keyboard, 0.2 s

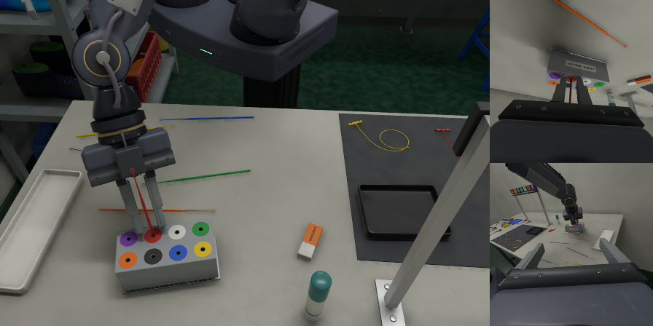R -326 329 710, 47 18 -87, -88 8 -46, 110. L -140 469 329, 21 84 -51, 93 0 37, 20. Camera 547, -1 73 68, 100 1 0

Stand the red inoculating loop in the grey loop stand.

L> a2 r2 w4 z25
